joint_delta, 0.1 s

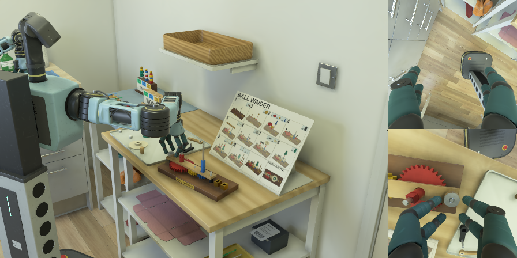R joints 75 102 -81 127 -91 83 124, 330 -406 871, 0 0 -100, 14 99 0, 36, tips 19 -27 131, 19 26 131, -19 20 130, -19 -20 130. L joints 79 96 -48 128 -68 114 -54, 302 370 1046, 0 0 -100, 0 -100 0, 112, tips 19 66 131, 19 -66 131, -19 -66 131, -19 66 131. Torso joints 626. Base. Camera -961 -1182 1620, 81 43 -40, 47 -88 0

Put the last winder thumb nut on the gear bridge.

R500501500500500500500498t500501500i500499500m500505501r500495501 B500500500
